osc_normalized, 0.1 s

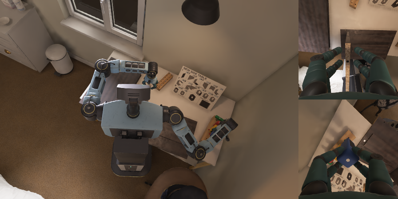R 81 -644 1043, 0 -1 -100, -22 97 -1, 15, tips 19 -16 129, 19 15 130, -19 17 130, -19 -19 130. L 372 -108 1191, 0 -1 -100, -31 -95 1, 27, tips 19 21 131, 19 -22 131, -19 -22 131, -19 22 131. Base. Camera -301 -19 2448, 40 -6 -91, 3 -100 8

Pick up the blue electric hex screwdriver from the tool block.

[0.000, 0.000, 0.000, 0.000, 0.000, 0.000, 0.99, 0.000, 0.000, 0.000, 0.000, 0.000, 0.000, 0.000, 0.000, 0.000, 0.000, 0.000, 0.000, 0.000, 0.000, 0.000, 0.000, 0.000, 0.000, 0.52, 0.000, 0.000, 0.000, 0.000, 0.000, 0.000, 0.000, 0.000, 0.000, 0.000, 0.000, 0.000, 0.000, 0.000, 0.000]
